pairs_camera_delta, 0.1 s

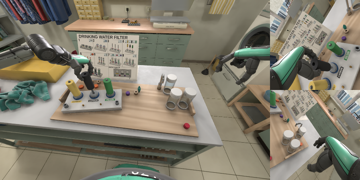R 381 -61 418, 0 66 75, -39 -69 61, 68, tips 15 5 124, 24 89 125, 6 89 125, -10 40 66, -22 39 60. L -251 -74 526, -14 61 78, -46 66 -59, 35, tips 15 -21 124, 23 -70 125, 7 -71 125, -10 -43 56, -22 -42 50. Base. Head 7 45. Camera 1390, -1 -68 -74

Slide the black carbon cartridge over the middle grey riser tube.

R: position x=+0 y=+0 z=+0 thumb thumb_x=+0 thumb_y=+0 thumb_z=+0 index index_x=+0 index_y=+1 index_z=+0 middle middle_x=+0 middle_y=+0 middle_z=+0 ring ring_x=+0 ring_y=+0 ring_z=-1 little little_x=+0 little_y=+0 little_z=+0 | L: position x=+0 y=+20 z=+22 rotation rx=+0.1 ry=+0.1 rz=+0.0 grip=-15 thumb thumb_x=+1 thumb_y=-19 thumb_z=-4 index index_x=-1 index_y=+8 index_z=-2 middle middle_x=+0 middle_y=+10 middle_z=-3 ring ring_x=+0 ring_y=+0 ring_z=+0 little little_x=+0 little_y=+0 little_z=+0 | base forward=+0 left=+0 turn_left=+0.0
